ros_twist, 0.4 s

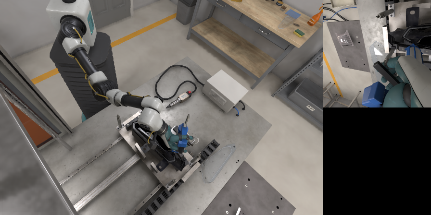R 600 -701 450, 99 -11 -7, -10 -20 -97, 61, tips 2 17 125, 22 102 125, 3 84 122, -14 74 123, -27 85 109. Base. Camera 394 -947 1182, 11 50 -86, 99 -2 11

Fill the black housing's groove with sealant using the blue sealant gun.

twist: {linear: {x: 0.000, y: 0.000, z: 0.000}, angular: {x: 0.00, y: 0.00, z: 0.00}}
gripper: {position: 0.028}
thumb: {thumb_x: 0.000, thumb_y: 0.000, thumb_z: 0.000}
index: {index_x: 0.013, index_y: -0.045, index_z: 0.004}
middle: {middle_x: 0.001, middle_y: -0.041, middle_z: -0.015}
ring: {ring_x: 0.000, ring_y: 0.000, ring_z: 0.000}
little: {little_x: 0.000, little_y: 0.000, little_z: 0.000}
cmd_vel: {linear: {x: 0.000, y: 0.000}, angular: {z: 0.000}}
